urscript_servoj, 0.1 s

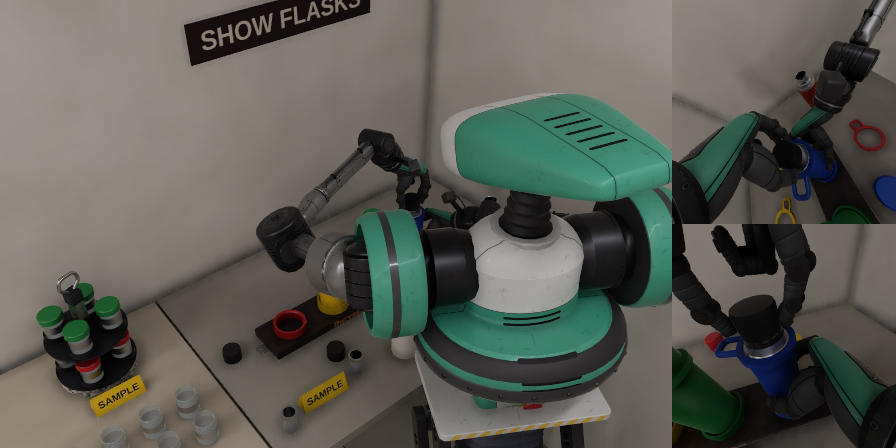R joints 55 32 -81 84 40 -22 85, 545 35 94, 0 72 -69, 100 0 0, 52, tips 16 12 124, 24 78 125, 7 80 125, -10 43 56, -22 41 51. L joints 66 31 -63 84 75 -65 -13, 545 38 212, -1 1 -100, -53 85 1, 41, tips 15 -18 125, 24 -72 126, 6 -76 125, -10 -40 66, -21 -39 59. Torso joints 384. Base. Camera -723 358 1116, 80 -8 -60, -13 -99 -3
servoj([0.9556, 0.5641, -1.4077, 1.4725, 0.6902, -0.3864, 1.4794]) # right
rq_move(118) # right
set_thumb([0.016, 0.012, 0.124]) # right
set_index([0.024, 0.078, 0.125]) # right
set_middle([0.007, 0.080, 0.125]) # right
set_ring([-0.010, 0.043, 0.056]) # right
set_little([-0.022, 0.041, 0.051]) # right
servoj([1.1490, 0.5363, -1.0949, 1.4715, 1.3055, -1.1366, -0.2276]) # left
rq_move(146) # left
set_thumb([0.015, -0.018, 0.125]) # left
set_index([0.024, -0.072, 0.126]) # left
set_middle([0.006, -0.076, 0.125]) # left
set_ring([-0.010, -0.040, 0.066]) # left
set_little([-0.021, -0.039, 0.059]) # left
set_torso([0.384])
set_base([0.000, 0.000, 0.0000])

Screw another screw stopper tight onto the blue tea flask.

servoj([0.9551, 0.5644, -1.4078, 1.4716, 0.6903, -0.3853, 1.4794]) # right
rq_move(156) # right
set_thumb([0.018, 0.049, 0.115]) # right
set_index([0.022, 0.061, 0.122]) # right
set_middle([0.006, 0.064, 0.121]) # right
set_little([-0.021, 0.042, 0.051]) # right
servoj([1.0987, 0.5453, -1.0900, 1.6361, 0.9153, -1.1916, 0.4068]) # left
rq_move(151) # left
set_thumb([0.015, -0.021, 0.125]) # left
set_index([0.024, -0.073, 0.126]) # left
set_middle([0.006, -0.077, 0.125]) # left
set_little([-0.021, -0.039, 0.060]) # left
set_base([0.000, 0.000, 0.0004])
